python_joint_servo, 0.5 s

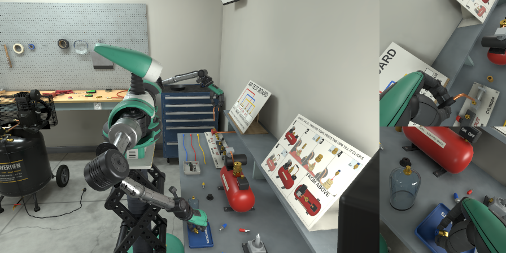R joints 89 99 -143 124 -161 12 -122, 261 -307 22, -6 17 -98, 96 28 -1, 2, tips 12 32 125, 16 53 126, 6 44 64, -10 41 58, -21 40 52. L joints 78 88 -60 110 100 -68 -7, 443 351 372, 1 0 -100, -87 50 -1, 8, tips 16 -34 123, 24 -57 125, 6 -58 125, -10 -43 56, -22 -42 51. Torso joints 368. Base. Camera 184 -1119 818, 6 93 -37, 100 -6 0
right.servo_j([1.557, 1.732, -2.491, 2.165, -2.814, 0.202, -2.136])
right.gripper.move(0.002)
right.move_thumb(0.012, 0.032, 0.125)
right.move_index(0.016, 0.053, 0.126)
right.move_middle(0.006, 0.044, 0.064)
right.move_ring(-0.010, 0.041, 0.058)
right.move_little(-0.021, 0.040, 0.052)
left.servo_j([1.355, 1.534, -1.049, 1.924, 1.740, -1.191, -0.131])
left.gripper.move(0.008)
left.move_thumb(0.016, -0.034, 0.123)
left.move_index(0.024, -0.057, 0.125)
left.move_middle(0.006, -0.058, 0.125)
left.move_ring(-0.010, -0.043, 0.056)
left.move_little(-0.022, -0.042, 0.051)
torso.move(0.368)
base.move(0.000, 0.000, 0.000)

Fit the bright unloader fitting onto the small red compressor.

right.servo_j([1.363, 1.781, -2.252, 2.229, -2.619, 0.222, -2.316])
right.gripper.move(0.000)
right.move_thumb(0.015, 0.041, 0.123)
right.move_index(0.018, 0.044, 0.123)
right.move_middle(0.006, 0.045, 0.064)
right.move_ring(-0.011, 0.042, 0.057)
right.move_little(-0.021, 0.041, 0.051)
left.servo_j([1.355, 1.532, -1.049, 1.924, 1.739, -1.191, -0.129])
left.gripper.move(0.000)
left.move_thumb(0.017, -0.047, 0.119)
left.move_index(0.023, -0.051, 0.123)
left.move_middle(0.006, -0.053, 0.123)
